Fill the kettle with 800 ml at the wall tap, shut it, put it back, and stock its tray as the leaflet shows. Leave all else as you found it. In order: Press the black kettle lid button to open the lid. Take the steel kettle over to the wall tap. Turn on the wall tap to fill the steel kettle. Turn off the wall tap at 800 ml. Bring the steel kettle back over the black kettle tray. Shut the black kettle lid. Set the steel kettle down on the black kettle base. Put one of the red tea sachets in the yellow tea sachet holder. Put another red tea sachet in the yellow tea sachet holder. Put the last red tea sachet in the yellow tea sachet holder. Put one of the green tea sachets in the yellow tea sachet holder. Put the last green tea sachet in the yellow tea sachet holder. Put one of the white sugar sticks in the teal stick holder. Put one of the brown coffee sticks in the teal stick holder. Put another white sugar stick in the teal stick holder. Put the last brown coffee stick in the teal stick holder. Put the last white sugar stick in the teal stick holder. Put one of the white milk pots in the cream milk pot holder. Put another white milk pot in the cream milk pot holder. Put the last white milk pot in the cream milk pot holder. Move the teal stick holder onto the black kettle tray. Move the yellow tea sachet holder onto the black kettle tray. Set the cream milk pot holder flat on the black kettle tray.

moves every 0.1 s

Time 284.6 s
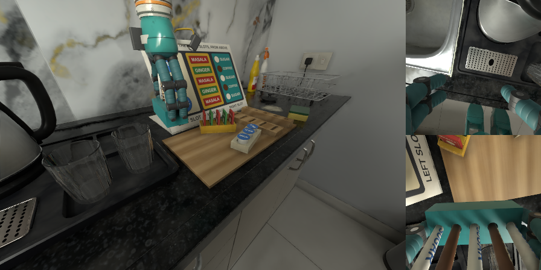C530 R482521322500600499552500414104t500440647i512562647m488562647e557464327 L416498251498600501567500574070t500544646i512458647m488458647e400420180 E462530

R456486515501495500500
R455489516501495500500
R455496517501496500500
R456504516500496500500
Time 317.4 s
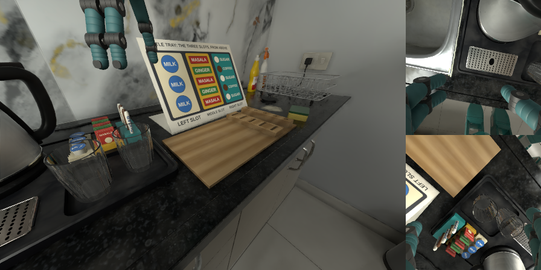C530 R476498311499600500495500400126t500425646i512574647m488574647e548451325 L416498251499600501567500574070t500544646i512458647m488458647e400420180 E462530

R507499499499503498500
hold
hold
hold
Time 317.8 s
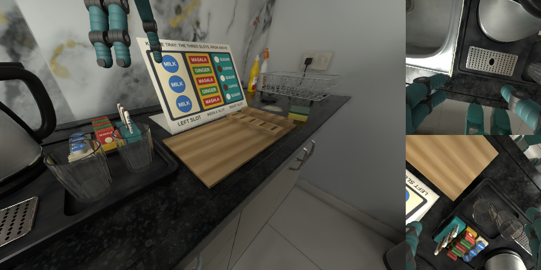C530 R477498311500600500493500400126t500425646i512574647m488574647e549450325 L416498251498600501567500574070t500544646i512458647m488458647e400420180 E462530

hold
hold
hold
hold
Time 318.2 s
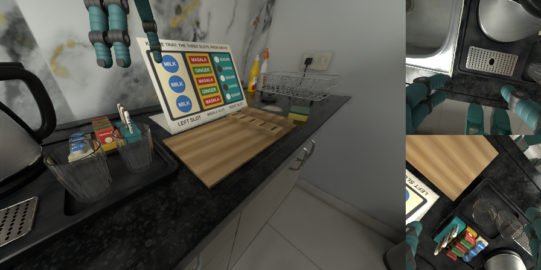C530 R477498311500600500494500400126t500425646i512574647m488574647e549450325 L416498251498600501567500574070t500544646i512458647m488458647e400420180 E462530

hold
hold
hold
hold
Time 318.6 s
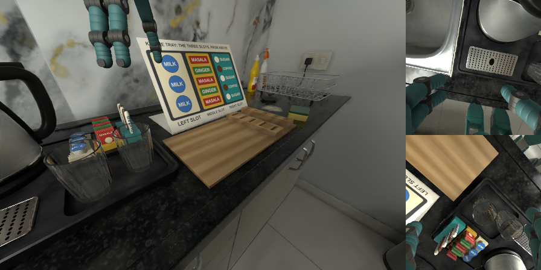C530 R477498311500600500494500400126t500425646i512574647m488574647e549450325 L416498251498600501567500574070t500544646i512458647m488458647e400420180 E462530

done
